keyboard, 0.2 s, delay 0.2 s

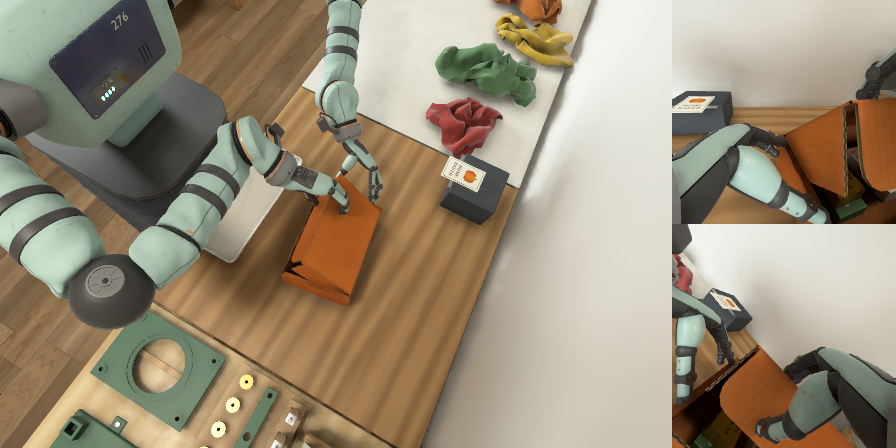R 23 637 306, 31 94 -12, 88 -33 -33, 47, tips 12 9 105, 18 68 105, 3 68 105. L 78 708 370, -27 66 -70, -94 -3 33, 79, tips 20 7 105, 23 -86 105, 3 -84 105. Base. Camera 780, 5 92 38, 100 -6 0

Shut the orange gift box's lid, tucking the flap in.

R> a6 f15 w3 k2 l5 x15 L> x15 thumb 0 3 0 index -1 -2 0
